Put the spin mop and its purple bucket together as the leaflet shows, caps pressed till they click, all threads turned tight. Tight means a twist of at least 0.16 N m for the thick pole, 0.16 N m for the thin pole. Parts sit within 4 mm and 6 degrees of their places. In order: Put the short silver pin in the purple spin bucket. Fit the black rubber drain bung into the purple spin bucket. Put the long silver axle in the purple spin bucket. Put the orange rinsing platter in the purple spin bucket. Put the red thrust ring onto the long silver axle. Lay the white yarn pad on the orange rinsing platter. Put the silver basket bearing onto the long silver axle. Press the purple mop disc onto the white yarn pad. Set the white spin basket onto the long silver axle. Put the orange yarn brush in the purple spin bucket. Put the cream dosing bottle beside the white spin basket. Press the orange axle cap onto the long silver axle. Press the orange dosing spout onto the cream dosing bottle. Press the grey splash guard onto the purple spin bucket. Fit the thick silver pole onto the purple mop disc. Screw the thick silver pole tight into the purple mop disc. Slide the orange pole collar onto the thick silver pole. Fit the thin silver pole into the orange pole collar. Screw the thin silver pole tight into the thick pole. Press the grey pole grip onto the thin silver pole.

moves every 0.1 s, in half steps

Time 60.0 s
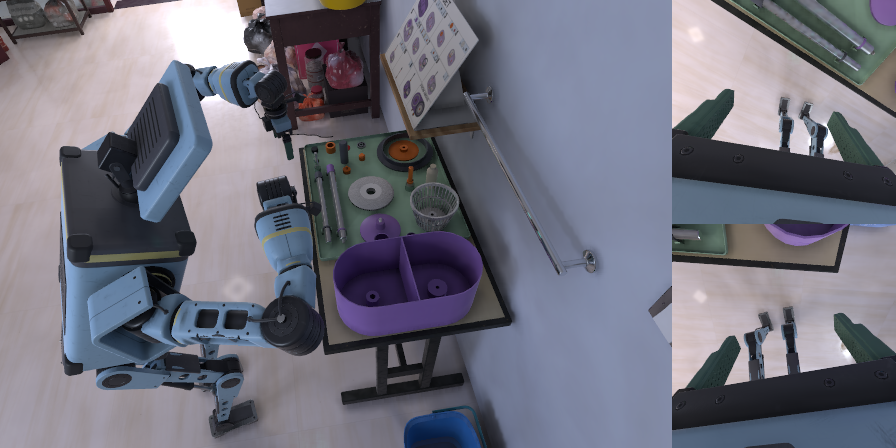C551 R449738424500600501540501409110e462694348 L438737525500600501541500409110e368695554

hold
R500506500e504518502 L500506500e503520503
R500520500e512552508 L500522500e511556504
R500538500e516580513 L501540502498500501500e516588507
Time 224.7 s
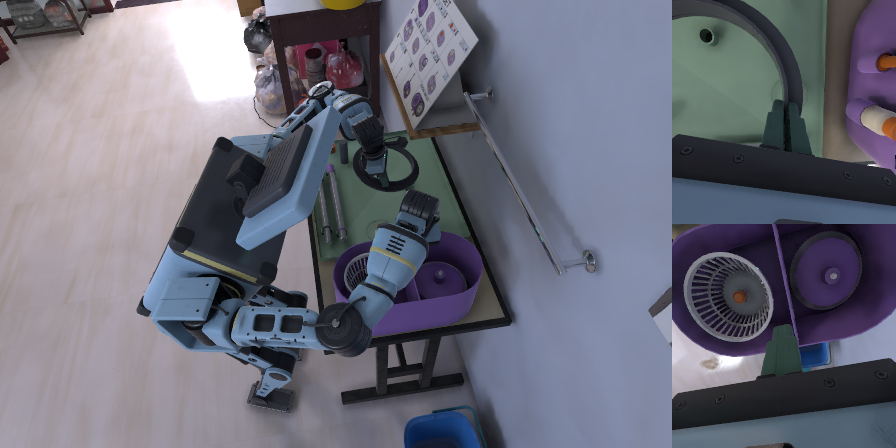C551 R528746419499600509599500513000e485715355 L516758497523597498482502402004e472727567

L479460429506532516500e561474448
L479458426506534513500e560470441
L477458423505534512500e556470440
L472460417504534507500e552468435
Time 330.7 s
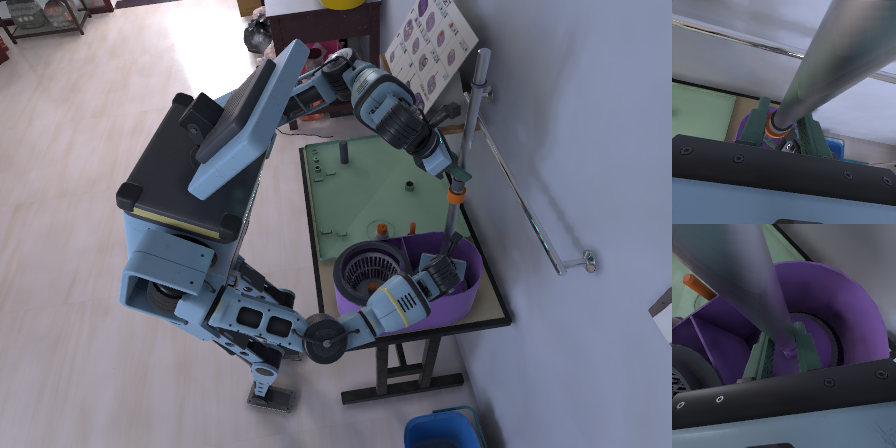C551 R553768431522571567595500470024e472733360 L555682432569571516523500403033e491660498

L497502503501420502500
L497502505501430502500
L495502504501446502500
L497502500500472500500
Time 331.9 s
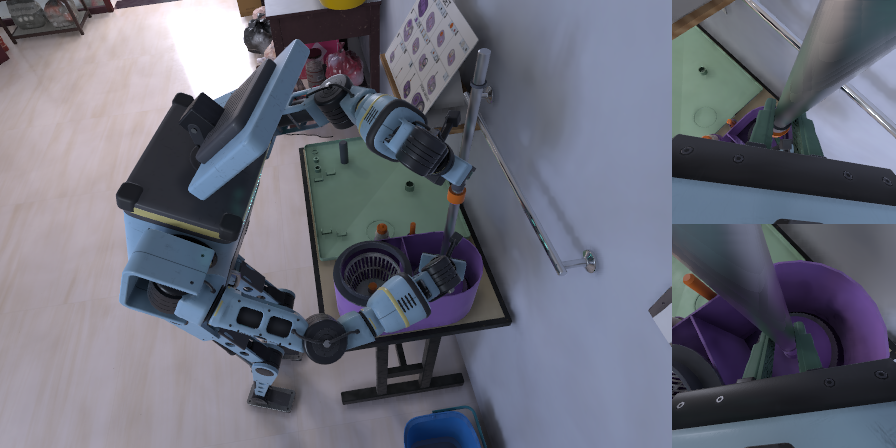C551 R553768430522570568595500470024e472733360 L554682433555571545564500423020e487662473

L502502499500536500500
L501502502500556500500
L503502500500568500500
L503502497500580500500e514504616
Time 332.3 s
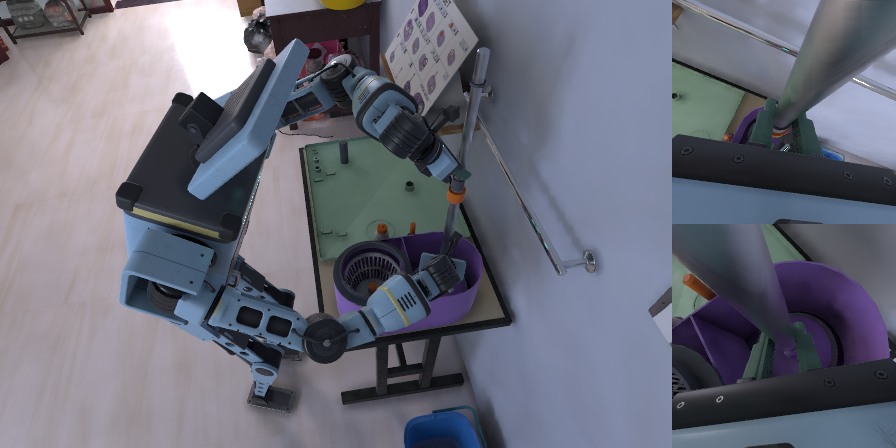C551 R553768431522571567595500470024e472733360 L554682432568571517525500403020e491660490

L500502494500590500500
L499502496500594500500
L499502496500594500500e506540600
L499500496500590500500
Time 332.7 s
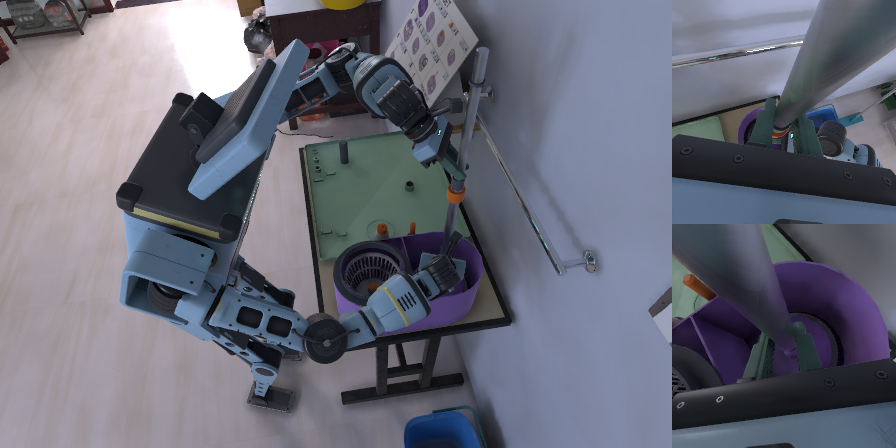C551 R553768431522571567595500470024e472733360 L554682431564571470457500410020e493665514

L499500496500586500500
L497500497500582500500
L499500498500580500500
L497500500500578500500
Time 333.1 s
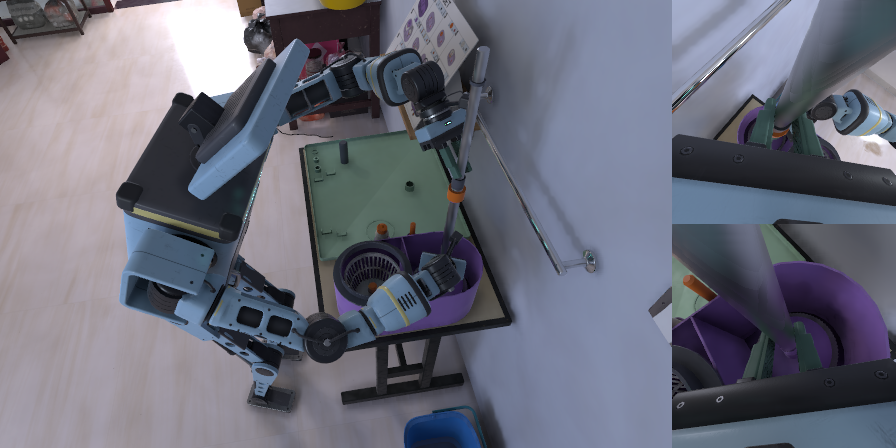C551 R553767431521571567595500469024e472733360 L553683430535571439413500451020e494676522

L497500500500578500500
L496500498498572501500
L496500498500560500500
L496502498500552500500
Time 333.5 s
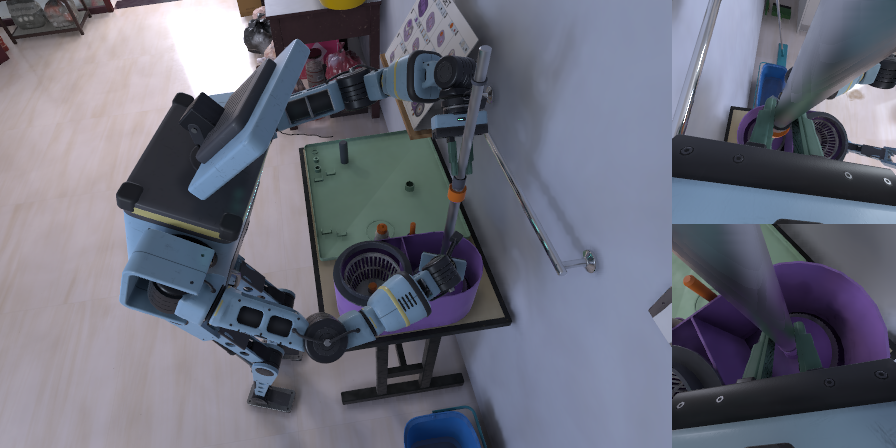C551 R553767431521571567595500470024e472733360 L552683430501571430400500499020e498680512

L497502500500548500500
L497502500500536500500
L499502498500518500500
L500502500500504500513
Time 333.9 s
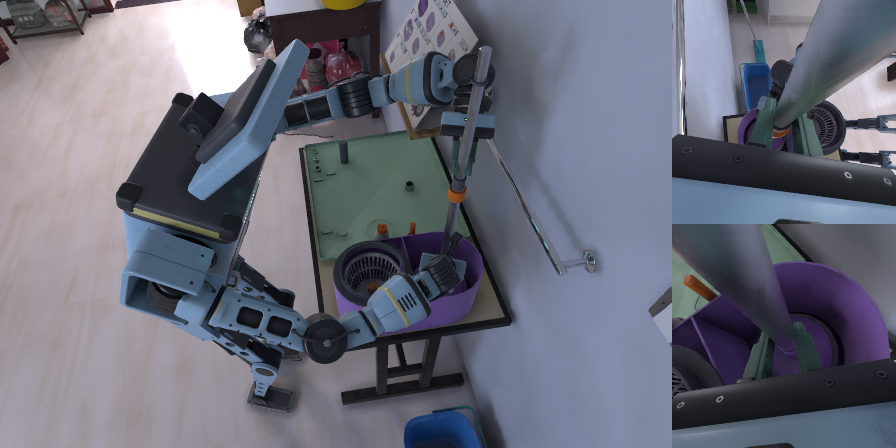C551 R553767431521570568595500470024e472733360 L552682430486571431402500521020e498677499

hold
hold
hold
L502498499500488500500
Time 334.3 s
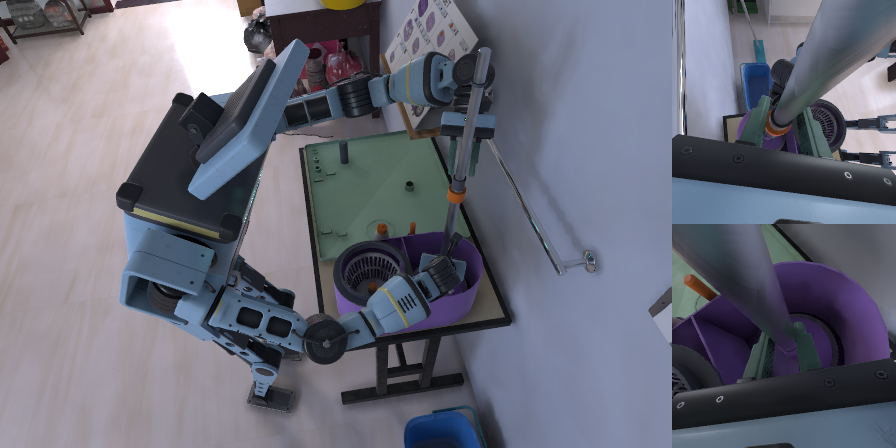C551 R553768431521570568595500470024e471733360 L552683430487571431402500519033e498677500

L503498500500470500500
L503498503500456500500
L503498503498452501500e494508570
L503496500498450501500e488486563
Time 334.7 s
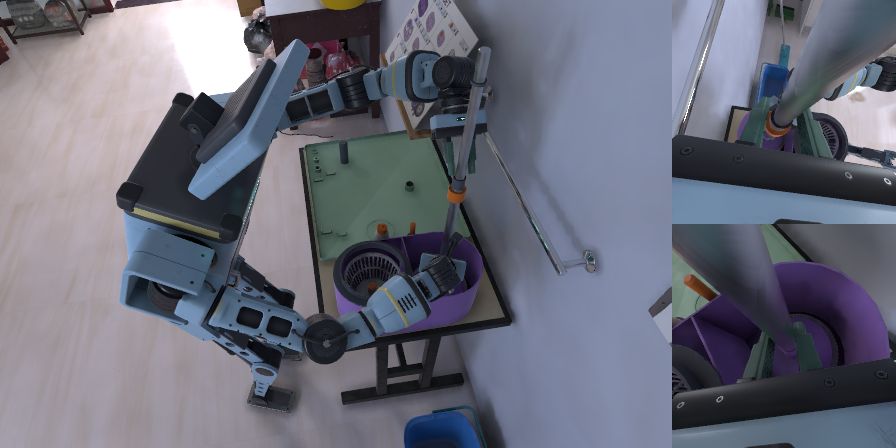C551 R553767431521570568595500470024e472733360 L553682430509571430401500487033e497680513

L503496500500440500500e478460563
L503498500500430500500e471438553
L503500503501428502500
L503498503500426500500e474438509
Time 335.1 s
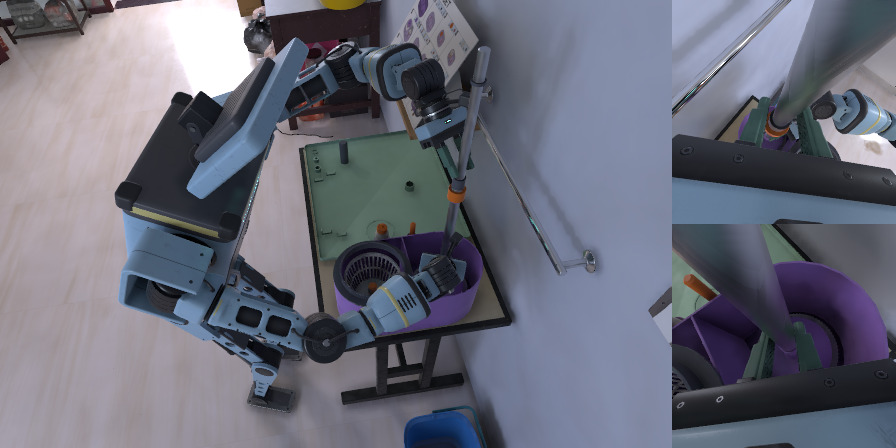C551 R553767431522570568595500470024e471733360 L553682430543571444420501440033e492669523

L504508502500424503500
L503498503500422503500
L503496503501416502500
L501500504500410500500e486444415
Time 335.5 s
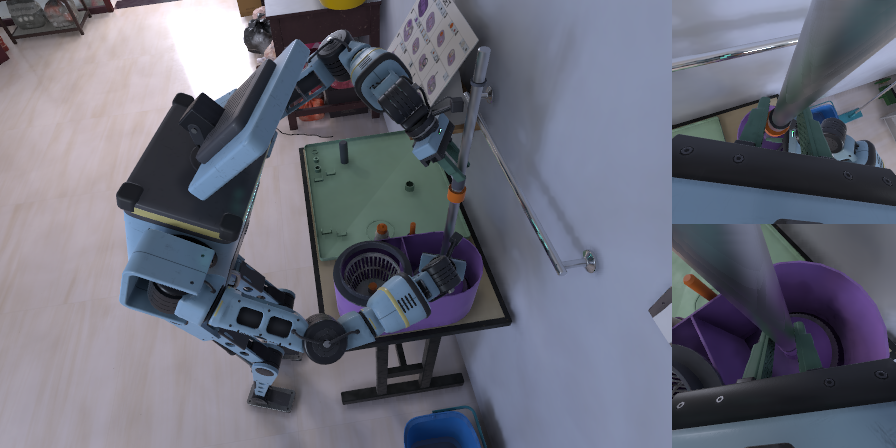C551 R553767431522570568595500470024e472733360 L554682431567571478469500405033e489658516

L501502504500404500500
L500502506501396502500
L500502506501404502500e486490363
L498502504501422502500e479498379
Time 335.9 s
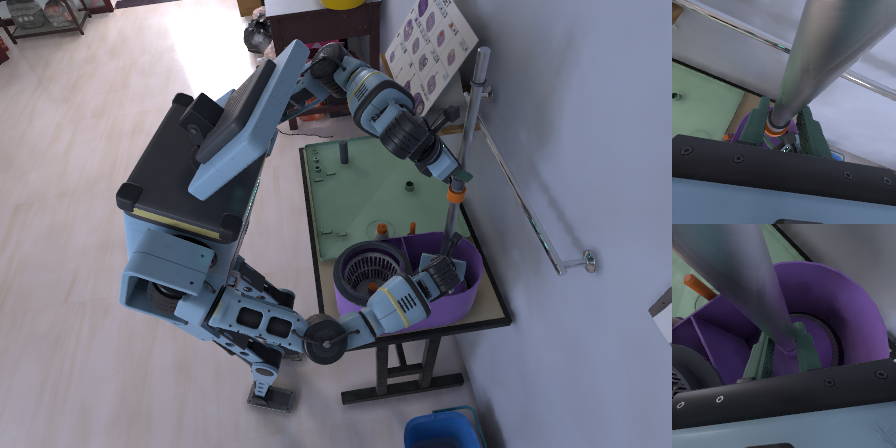C551 R553767430522570568595500470024e472733360 L554682433565571527539500408033e486651490

L497502505501432502500
L497500503502448499500
L497500500502476499500
hold
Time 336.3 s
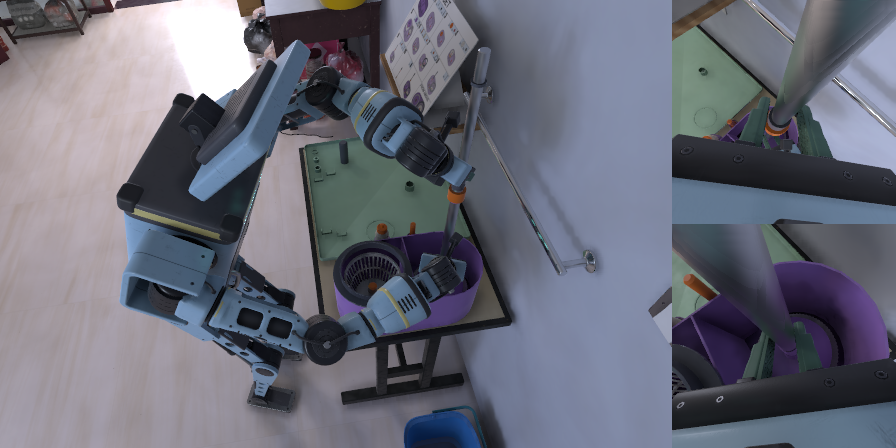C551 R553767430522570568595500470024e472734360 L554682433554571546564500423033e483655472

L500500503500500500500
hold
hold
L500502497500500500467
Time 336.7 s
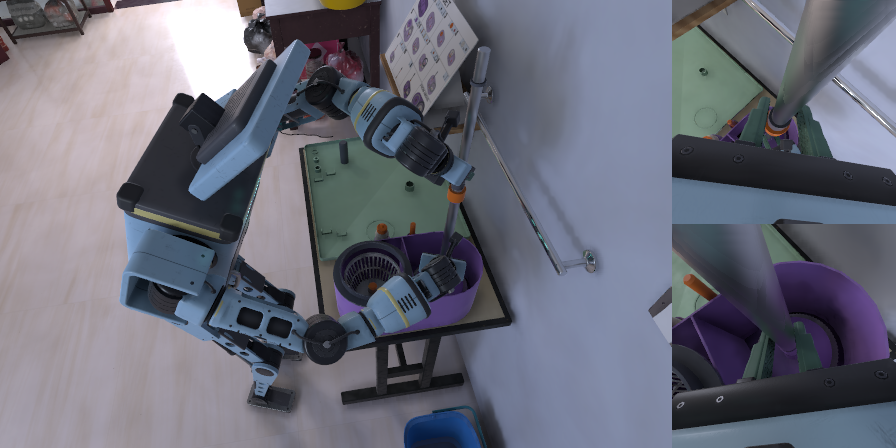C551 R553767430522570568595500470024e472734360 L554682433554571546564500424031e483655472

hold
hold
hold
L503500500500516500500
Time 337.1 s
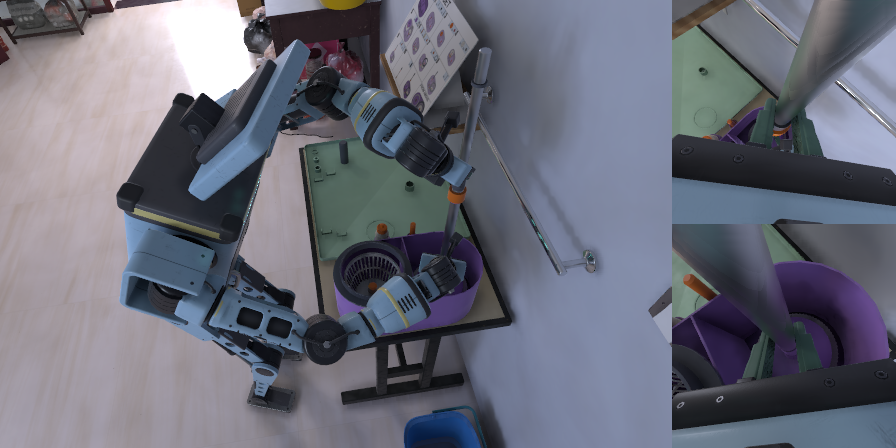C551 R553768430522570568595500469024e472734360 L554682433555570545563500423020e483655472

L504502499498542501500
L504504499498562501500e510470599
L503504497498574501500
L500504494498586501500
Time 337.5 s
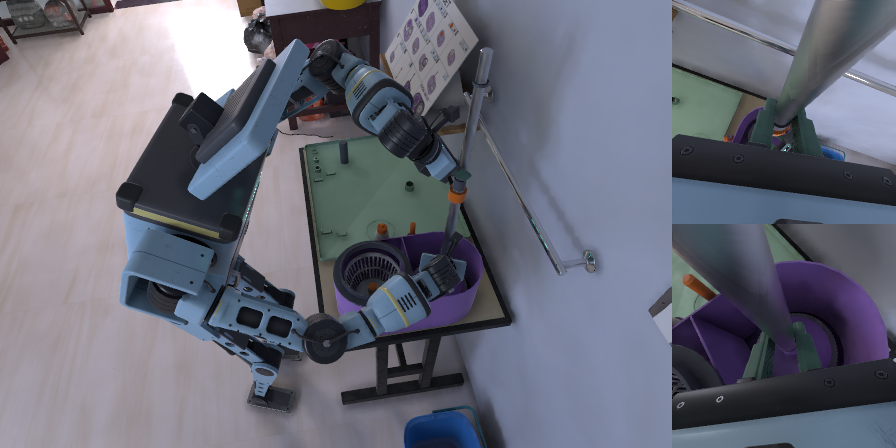C551 R553768430522571567595500469024e472733360 L554682432569571514520500402020e485650491

L500504494498594501500
L500502494498594501500e513534617
L499502496498590501500
L498502494498584501500
